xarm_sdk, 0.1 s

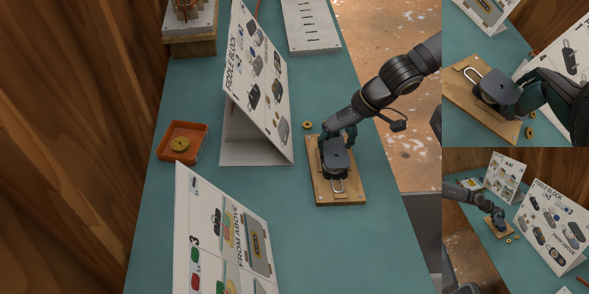R 492 82 69, -1 1 -100, 100 -2 -1, 31, tips 14 10 105, 14 69 105, 5 38 52. Base. Camera 677 622 724, 10 -65 -76, -99 -2 -12
arm.set_servo_cartesian([492.2, 81.5, 68.7, -179.5, -0.3, 88.8])
arm.set_gripper_position(330)
arm.move_thumb(14.0, 9.7, 104.7)
arm.move_index(13.8, 68.9, 105.5)
arm.move_middle(5.2, 38.2, 52.4)
base.move(0.0, 0.0, 0.0)

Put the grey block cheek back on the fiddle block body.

arm.set_servo_cartesian([494.7, 81.0, 69.5, -179.5, -0.3, 88.8])
arm.set_gripper_position(173)
arm.move_thumb(15.9, 35.5, 99.7)
arm.move_index(15.5, 43.3, 100.3)
arm.move_middle(5.2, 38.2, 52.3)
base.move(-0.2, -0.2, 0.0)
